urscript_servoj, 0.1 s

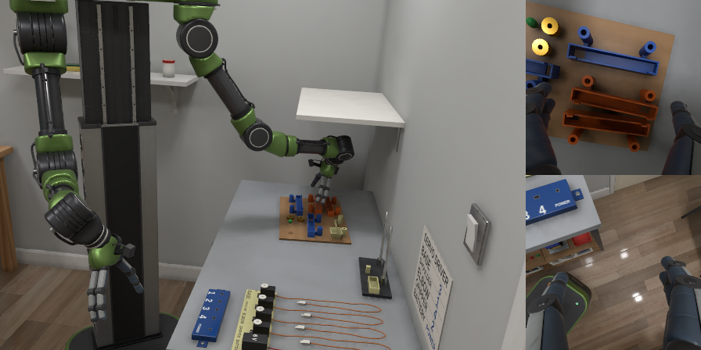R joints -1 17 81 39 -107 48, 597 -125 905, 32 17 -93, 68 -73 11, 126, tips 0 -75 146, 12 74 147, -12 74 147. L joints 80 28 59 -43 -93 -109, 80 723 870, -13 -29 -95, -93 37 1, 126, tips 0 88 138, 12 -87 139, -12 -87 139. Torso joints 715. Base. Camera 1577 -265 1556, -84 42 -33, 43 90 5
servoj([-0.0116, 0.2993, 1.4143, 0.6759, -1.8624, 0.8359]) # right
rq_move(0) # right
set_thumb([0.000, -0.075, 0.146]) # right
set_index([0.012, 0.074, 0.147]) # right
set_middle([-0.012, 0.074, 0.147]) # right
servoj([1.4024, 0.4813, 1.0263, -0.7552, -1.6195, -1.8957]) # left
rq_move(0) # left
set_thumb([0.000, 0.088, 0.138]) # left
set_index([0.012, -0.087, 0.139]) # left
set_middle([-0.012, -0.087, 0.139]) # left
set_torso([0.715])
set_base([0.000, 0.000, 0.0000])

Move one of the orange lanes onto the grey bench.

servoj([1.4033, 0.4770, 1.0352, -0.7553, -1.6226, -1.8995]) # left
set_thumb([0.000, 0.088, 0.137]) # left
set_base([0.000, 0.000, -0.0003])
